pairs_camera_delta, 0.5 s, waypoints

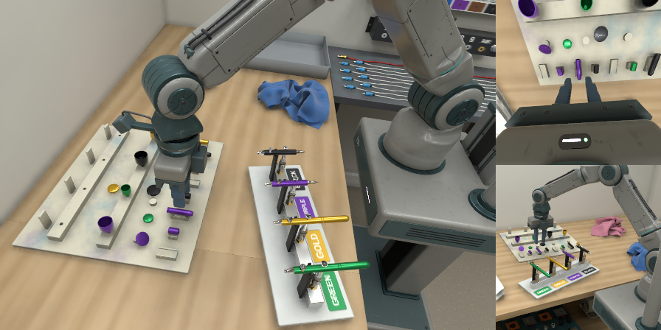R -123 54 590, -9 71 69, 11 -69 72, 27. Base. Camera 1341, 9 -71 -70

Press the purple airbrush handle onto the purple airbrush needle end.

position x=-15 y=+6 z=+10 rotation rx=-0.2 ry=+0.4 rz=+1.0 | base forward=+0 left=+0 turn_left=+0.0
